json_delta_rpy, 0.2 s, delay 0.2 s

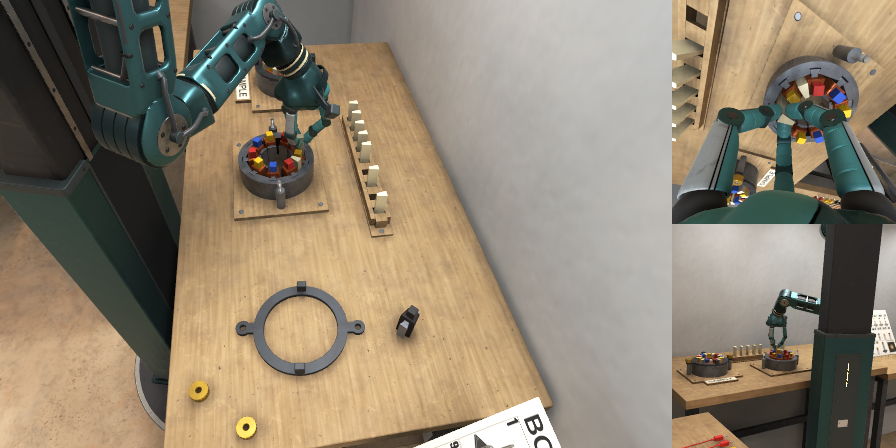R 202 189 104, -4 -1 -100, -97 -24 4, 6, tips 0 -11 150, 9 5 151, -10 6 151. Base. Camera 316 -465 665, -3 62 -78, 99 11 5

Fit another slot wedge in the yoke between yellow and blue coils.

{"arm": {"grip": 0.00, "thumb": {"thumb_x": 0.0, "thumb_y": -17.1, "thumb_z": 9.0}, "index": {"index_x": 25.1, "index_y": 12.0, "index_z": 17.0}, "middle": {"middle_x": -25.0, "middle_y": 12.0, "middle_z": 17.0}}}
